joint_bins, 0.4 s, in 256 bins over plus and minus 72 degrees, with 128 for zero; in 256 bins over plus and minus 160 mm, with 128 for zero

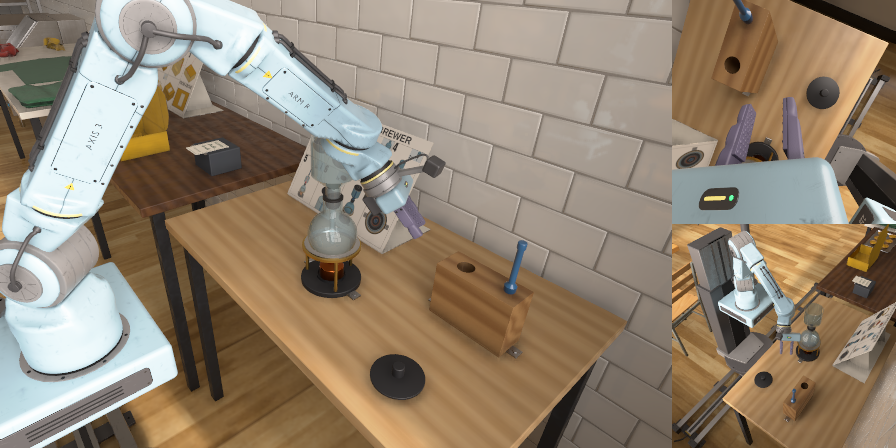R joints 44 28 27 106 -82 42 -103, 554 -302 254, 31 -54 -78, -83 -55 5, 34. Torso joints 491. Camera 36 -697 641, 56 65 -51, 76 -64 2

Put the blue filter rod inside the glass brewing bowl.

131 151 136 80 154 153 72 119 128
